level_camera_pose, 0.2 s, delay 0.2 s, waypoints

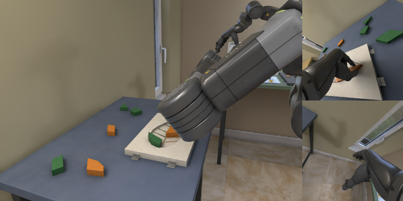R 400 132 1132, 0 100 0, -76 0 65, 96, tips 15 -12 123, 21 106 124, 4 106 125, -13 107 122, -28 104 102. L 79 308 682, -2 100 1, 100 2 -7, 6, tips 16 -30 124, 16 -57 127, 6 -45 62, -11 -43 56, -22 -42 51. Camera 1201, -1 33 94, 100 3 0
R600533533500600500424500565096t500500500i500500500m500500500r500500500l500500500 L520577421498600501600502493006t500500500i500500500m500500500r500500500l500500500

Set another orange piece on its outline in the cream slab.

R600533533500600500424499565096 L520577421497600501600503493010t500504500i500497499
